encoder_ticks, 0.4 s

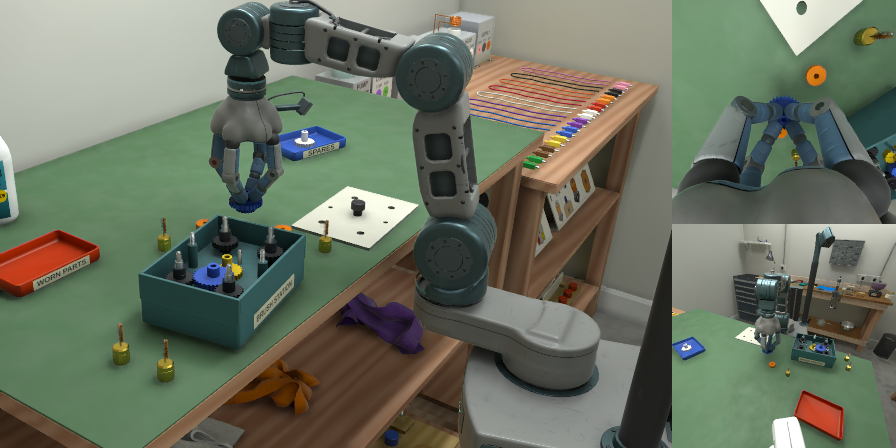R joints 12 -8 5 86 -2 88 -85, 569 -54 1130, 0 0 -100, 12 99 0, 12, tips 0 -15 156, 15 0 157, 0 16 157, -16 0 157. Torso joints 594. Base. Camera 151 1064 1653, 21 -87 -44, -97 -26 5
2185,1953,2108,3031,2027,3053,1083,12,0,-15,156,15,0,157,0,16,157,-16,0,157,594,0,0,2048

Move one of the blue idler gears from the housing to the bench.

2208,1951,2126,3094,2045,2970,1043,0,0,-7,152,1,0,150,0,1,149,-2,0,150,594,0,0,2048
